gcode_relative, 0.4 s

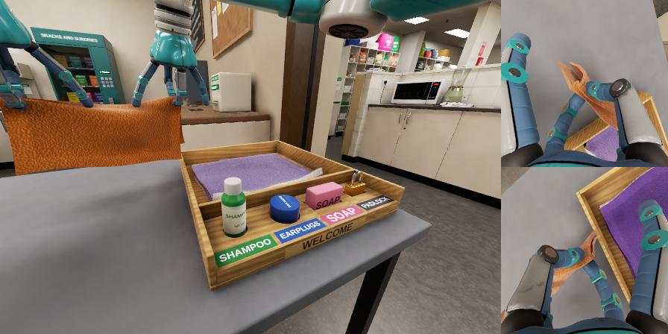R 607 -122 198, 32 6 -94, -93 -15 -33, 1, tips 0 -9 121, 76 0 122, 0 6 118, -76 0 122. L 570 100 200, 33 6 -94, 93 15 33, 2, tips 0 8 121, 75 0 122, 0 -7 118, -75 0 122. Base. Camera 158 -48 207, 80 -48 -37, -52 -86 0

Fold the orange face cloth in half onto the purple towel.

T1 G91 G1 X50.7 Y-52.7 Z-0.3 A-0.1 B-2.0 C5.4 S0.0
T2 G91 G1 X31.5 Y-55.0 Z-0.1 A0.2 B-2.5 C5.3 S0.0
